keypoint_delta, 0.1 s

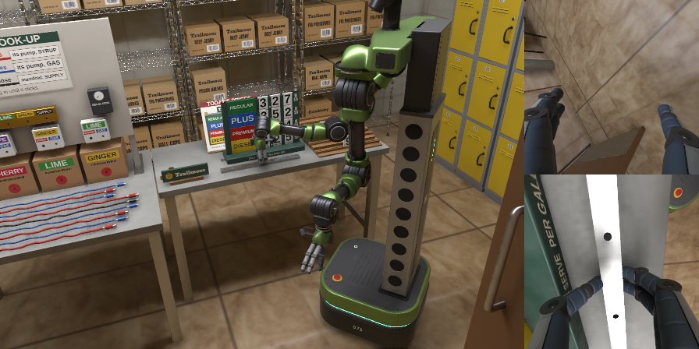R -63 1003 1900, 0 100 0, 28 0 -96, 22, tips 0 -19 144, 12 20 146, -12 20 146. L 127 1067 1180, -31 81 -50, 42 59 69, 126, tips 0 75 145, 12 -74 147, -12 -74 147. Base. Camera 1760, -3 49 87, 100 6 0

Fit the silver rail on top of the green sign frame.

R499471500505501487497501515t500528486i500477490m500478491 L500500500 B500500500
